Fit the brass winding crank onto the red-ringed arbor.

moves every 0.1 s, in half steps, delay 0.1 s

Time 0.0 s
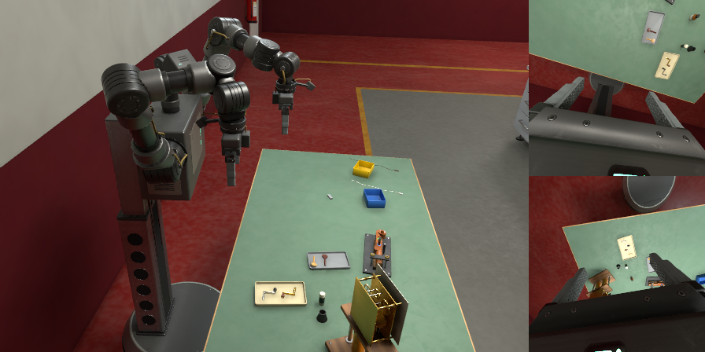C530 R481651513500600500504500600110e417590506 L520658607500600500496500400110e467589659

hold
R500504500 L500504500
R500516500e500516500 L500516500e500516500
R500532500e500532503 L500532500e500534500
R500546500e500546500 L500546500e500546500
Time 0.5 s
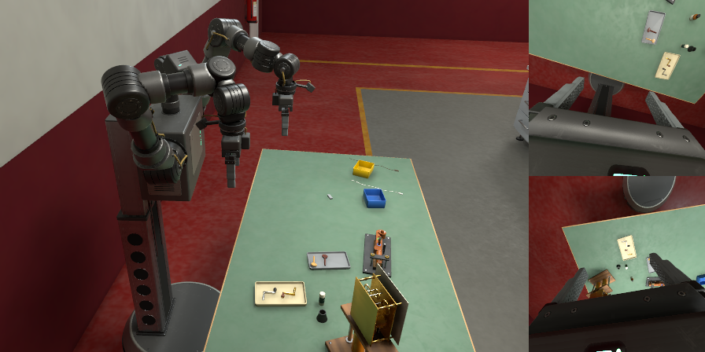C530 R480655513500600500504500600110e417593506 L520661607500600500496500400110e467592659

R502554501e499552492 L500556500e503546503
R499552502e501548493 L499552502e503544503
R500548500e501546496 L500546500e502544501
R500542500e500544500 L500540500e500544500
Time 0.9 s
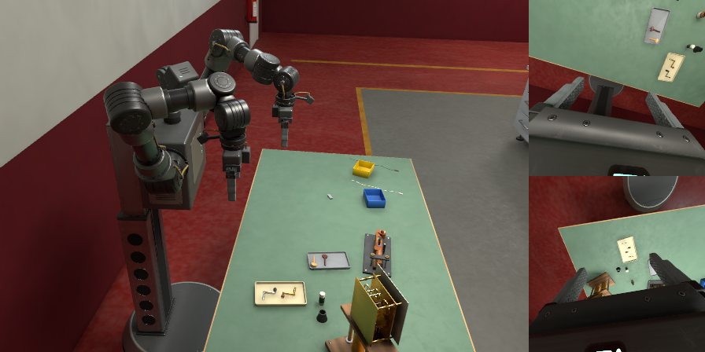C530 R481664513500600500504500600110e417601505 L520671607500600500496500400110e467599659

R499542502e500544500 L499544502e500544500
R499542502e499542502 L499542502e499544502
R500542500e499542502 L502542501e500544500
R500540500e500542503 L500538500e498544499
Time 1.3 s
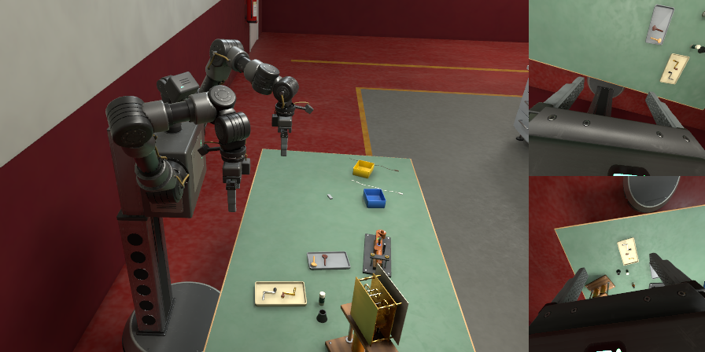C530 R481673513500600500504500600110e417610505 L520679607500600500496500400110e467608660

R500530500e500536510 L500530500e494542498
Re500520510 L500516500e494524498
R499502502
L499500502
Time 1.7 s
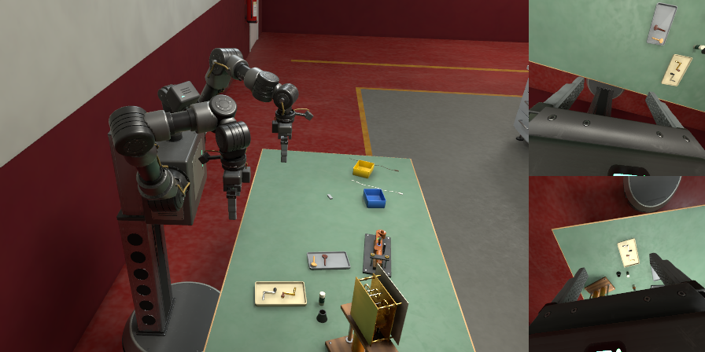C530 R481678513500600500504500600110e417616506 L520684607500600500496500400110e466615659

hold
hold
R507512501501494498460
R513522503501488496460e498512483
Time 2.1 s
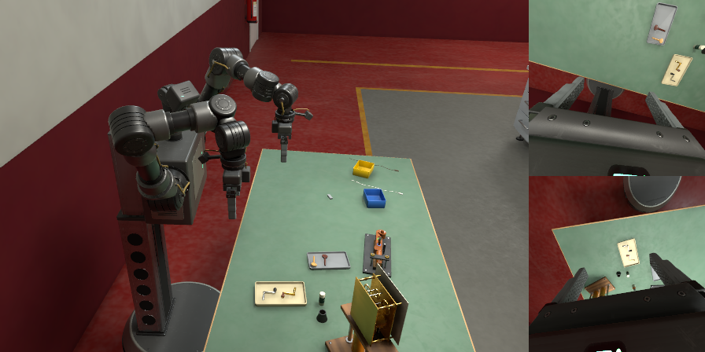C530 R481678513500600500503500600110e417617505 L520685607500600500496500400110e467615659

R520538503501480493460e501520470
R527550504503474490500e504530457
R533558506504468488460e510540446
R536562506503466487472
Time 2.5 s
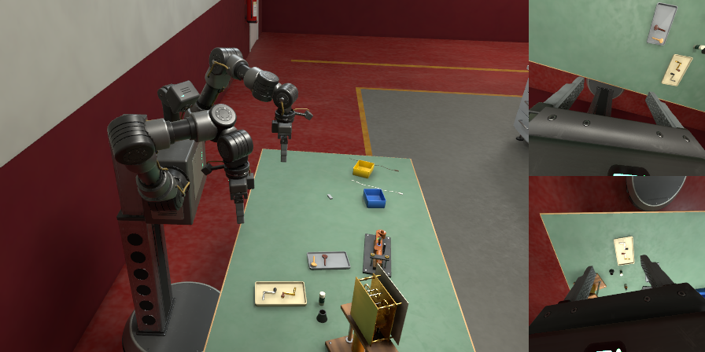C530 R486688514506600502486499599070e419622498 L520685608500600500496500400110e466615659

R536564506503464487500
R537564509504464485500
R537562509506464487500
R537562509506464487500
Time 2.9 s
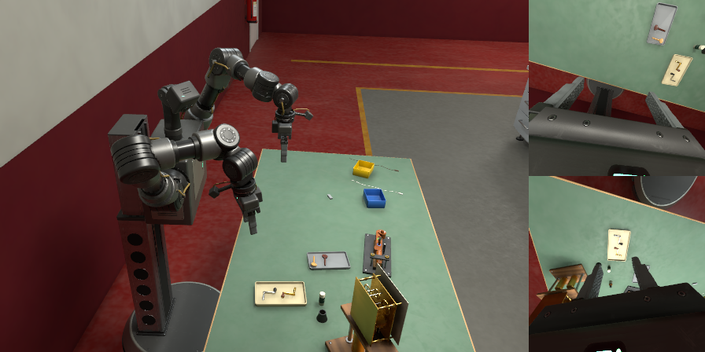C530 R494701515514599507461499592052e423631488 L520685607500600500496500400110e466615659

R537562509506464487500
R537560509507464488500
R537558509507466488500e528536474
R538560510509466489500e532534477
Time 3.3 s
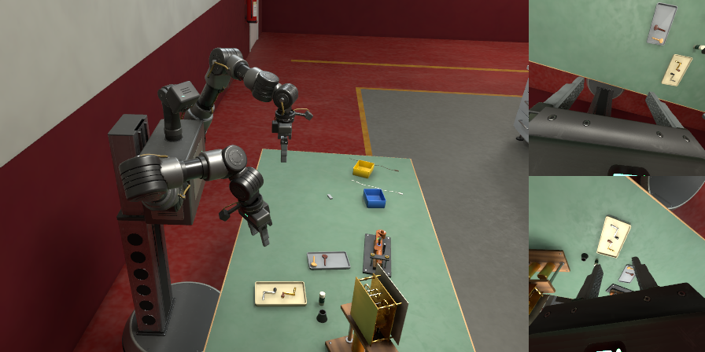C530 R500712517518597515441499581052e427637483 L520685607500600500496500400110e466615659

R538562510509464489500
R538562510509464489500
R537566509510466490500
R537568509509466492500
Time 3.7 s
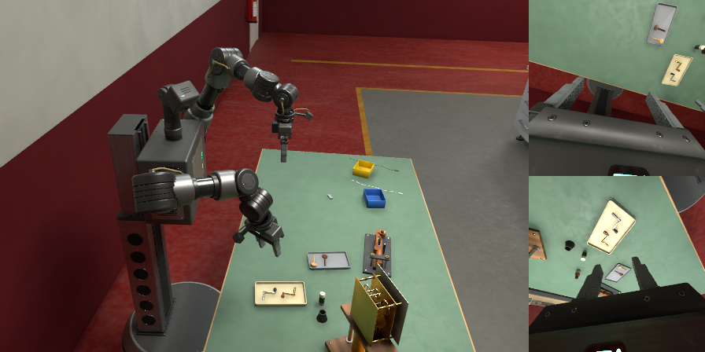C530 R509726519520594527421499562052e437647477 L520685607500600500496500400110e467615659

R538574510511464493500
R538578510512464492500
R538584510513464493500
R537584509512466494500
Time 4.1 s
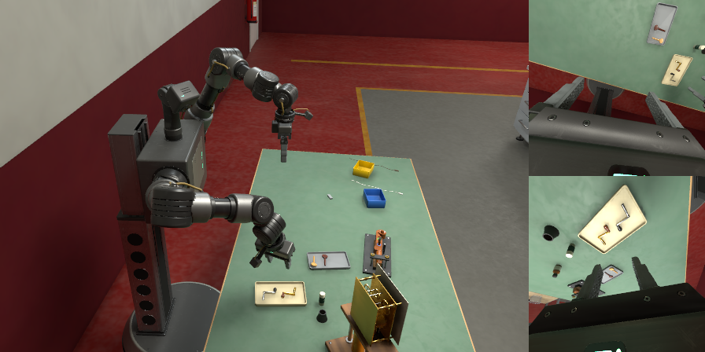C530 R517742521516590539408499540052e448655475 L520685607500600500496500400110e467615659

R534582509509468495500
R529572508509472495500
R522554508508478496500
R515536504505486497500
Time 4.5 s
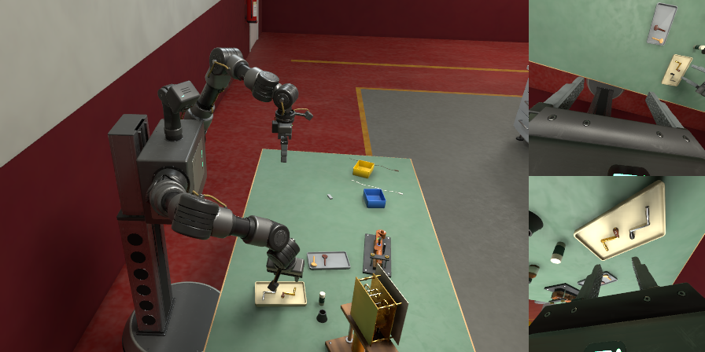C530 R523757522509587548402499520052e460662477 L520685607500600500496500400110e466615659

R507516503503492497500
hold
R499498502500500500500
hold
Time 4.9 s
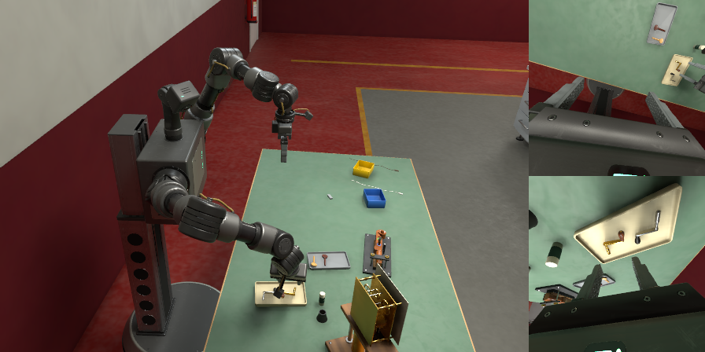C530 R523759523508587549401500517052e462664477 L520685607500600500496500400110e467615659

R500500500
R500510500
R502528501500502500500
R502544501500504500500
R500552500
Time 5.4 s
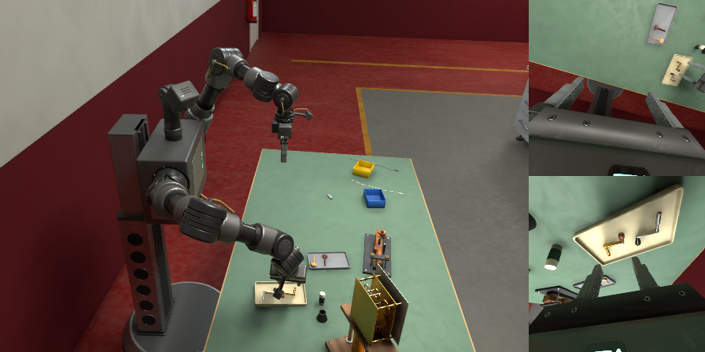C530 R524763523509587549402500518052e464666477 L520685607500600500496500400110e467615659

R500546500
R498536499
R500522500
hold
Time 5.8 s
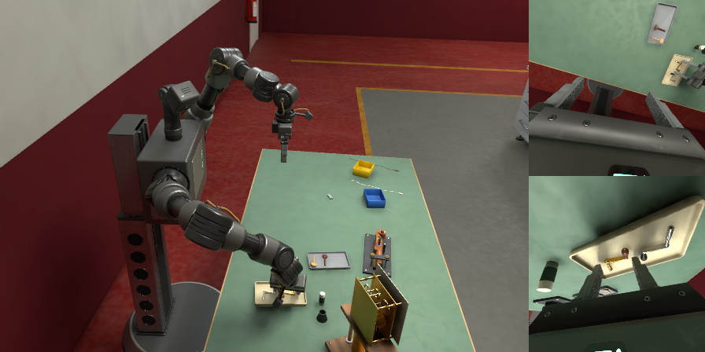C530 R524771523509587549402500519052e467670477 L520685607500600500496500400110e467615659

hold
hold
R500500500500502500460
R500500500500502500460
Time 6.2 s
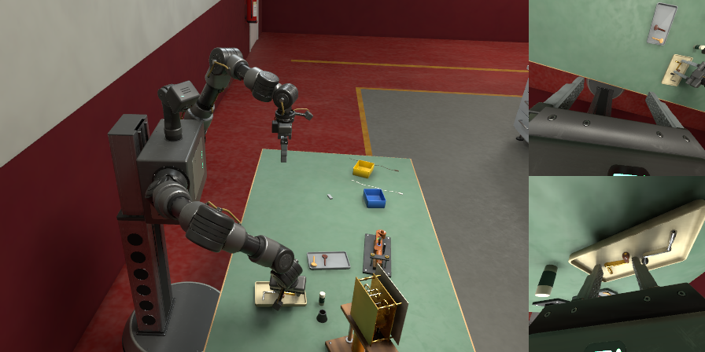C530 R524772523510587549402500519052e467671477 L520685607500600500496500400110e467615659

R499500502500500500460
R499500502500500500460
R497502500500500500463
hold
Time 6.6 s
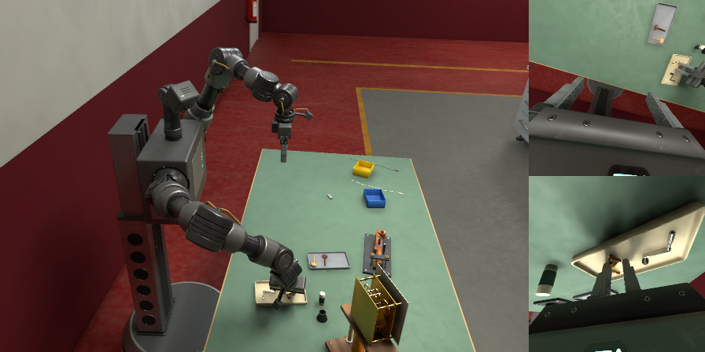C530 R524772523510586549402500520013e466671477 L520685607500600500496500400110e467615659

hold
hold
hold
hold
hold
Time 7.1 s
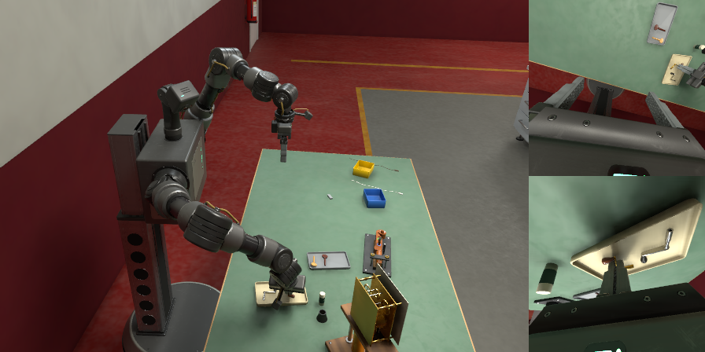C530 R524771523510586550402500520002e466671477 L520685608500600500496500400110e467615659

hold
R500504500
R500498500500502500500
R500496500500506500500
R500496500500514500500
R500496500500522500500
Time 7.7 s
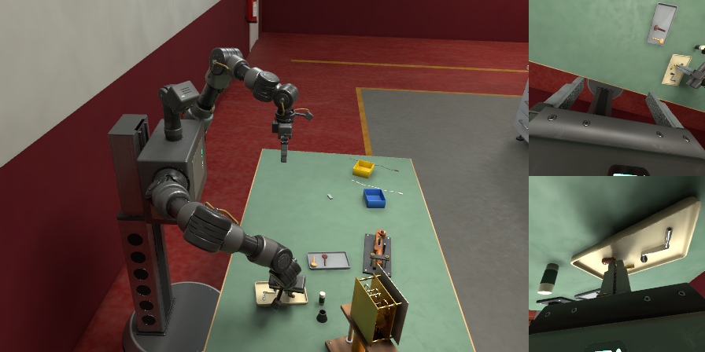C530 R524771523512586549403500523002e465671476 L520685607500600500496500400110e467615659

R499496502500528500500
R500498500500534500500
R500500500500538500500
R498498499500538500500
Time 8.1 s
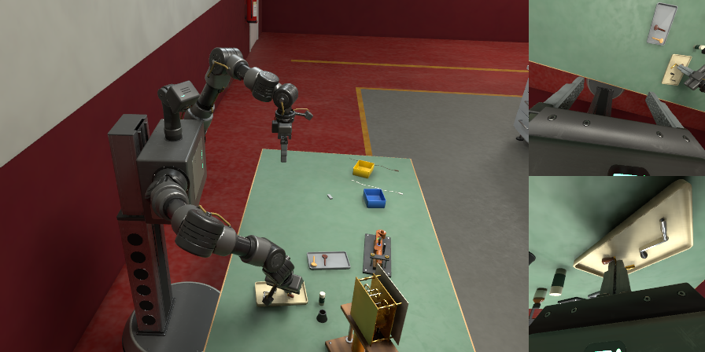C530 R524770523523586545411500546002e459672473 L520685607500600500496500400110e467615659

R497498500500538500500
R499498502500538500500
R500500500500538500500
R500500500500538500500
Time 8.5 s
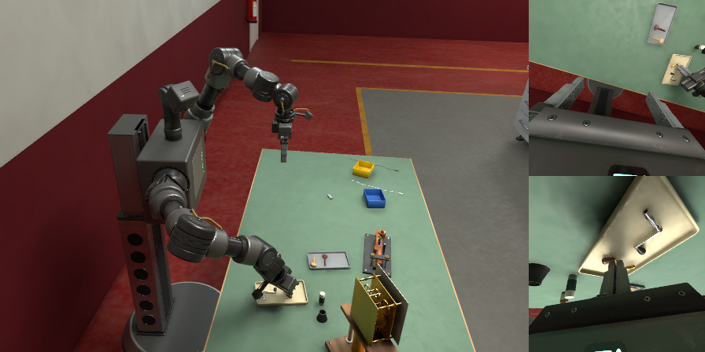C530 R523770523534586537427500568002e455674471 L520685607500600500496500400110e467615659

R500500500500538500500
R500500500498538499500
R500500500498536499500
R499500502500538500500
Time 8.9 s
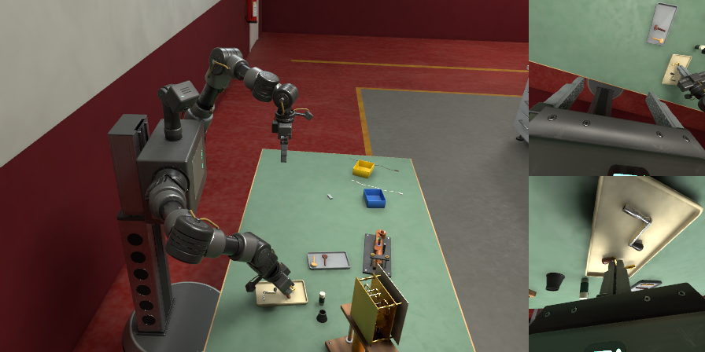C530 R523770522543586526447501585002e455674470 L520685607500600500496500400110e467615659

R499500502500538500500
R500500500500534500500
R500500500500530500500
R500502500500524500500
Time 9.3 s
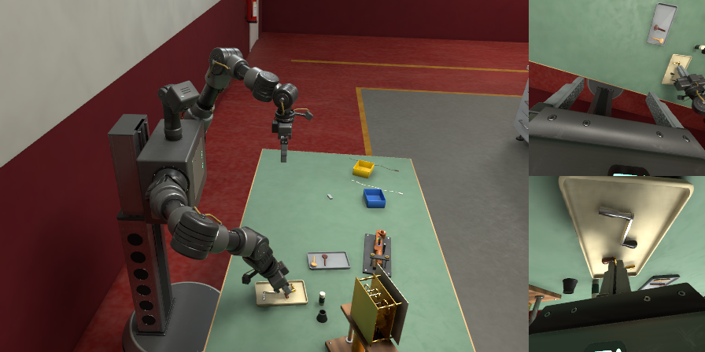C530 R523770522548586516467501594002e458672472 L520685607500600500496500400110e467615659

R499504502500516500511
R498504499500508500500
hold
hold
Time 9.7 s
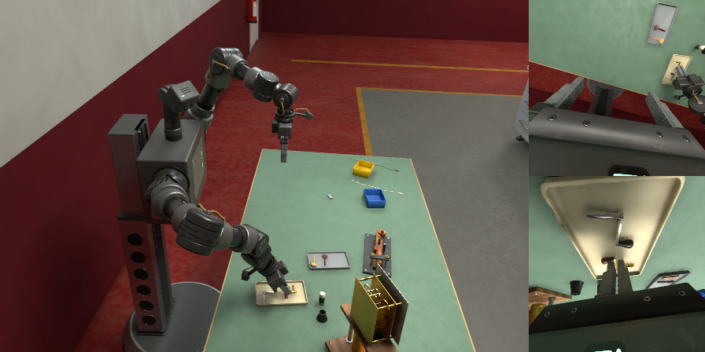C530 R523771522549586511477501597013e461671474 L520685607500600500496500400110e467615659

R500498500
R502482501
R500468503500496500539
R502470504500486500500
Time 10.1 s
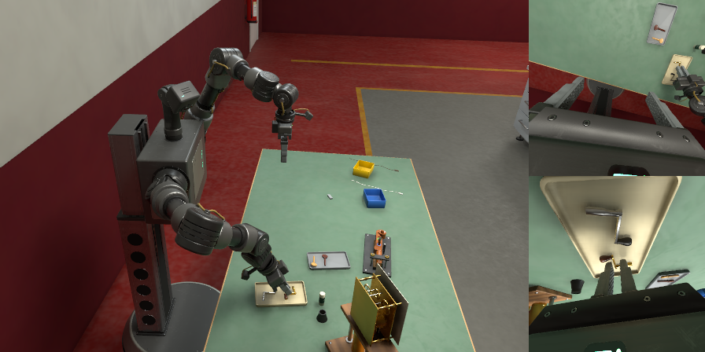C530 R523769522549586511477500597020e460670474 L520685607500600500496500400110e467615659

R502482504500474500500
R503492503500466500500
R503496503500464500500
R503496503500462500500
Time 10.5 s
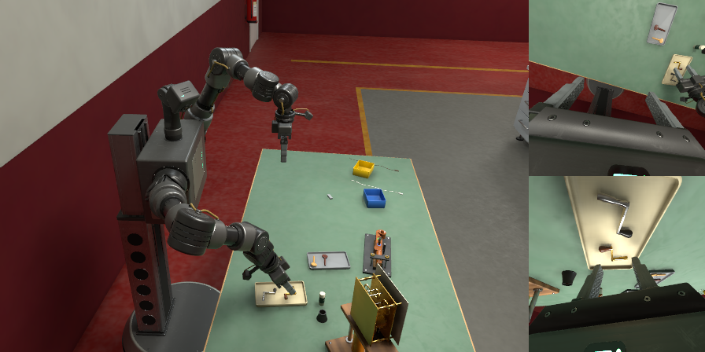C530 R524765523546586522456500590052e455670472 L520685607500600500496500400110e467615659

R503494503500462500500
R500496503500462500500e492512494
R500496503500462500500
R500498503500462500500
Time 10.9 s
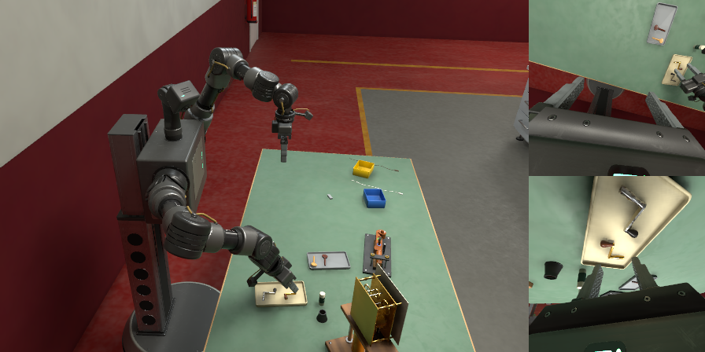C530 R524764524539586532436501577052e453671471 L520685608500600500496500400110e467615659

R502496501500462500500
R500496503500462500500
R500496503500462500500
R500498503499462502500
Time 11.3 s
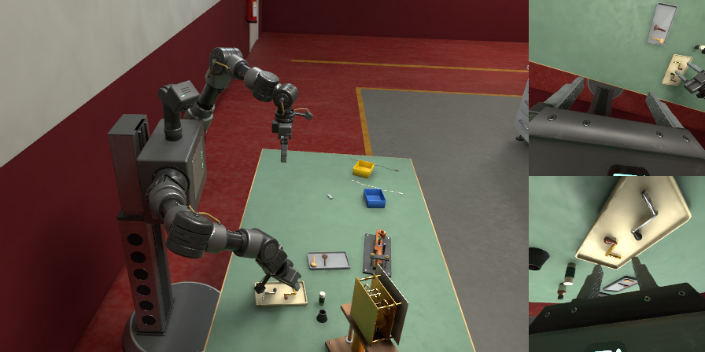C530 R524764524528586542416501554052e456670472 L520685607500600500496500400110e467615659

R500498500499462502500
R500496500500464500500
R499496502500464500500
R499496502500462500500
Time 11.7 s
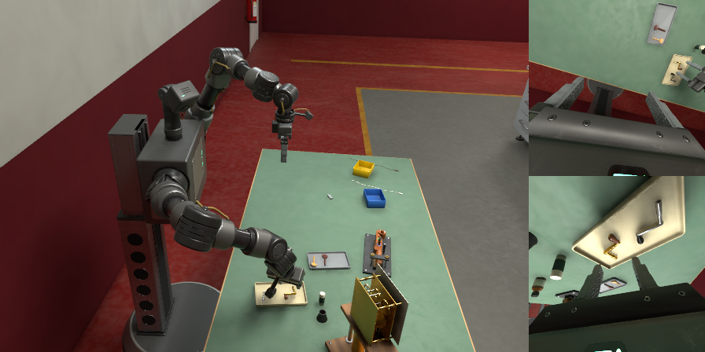C530 R524763524517586547406500534052e460668474 L520685607500600500496500400110e467615659

R500496500500462500500
R500496500500462500500
R500496500500464500500
R500498500499466502500
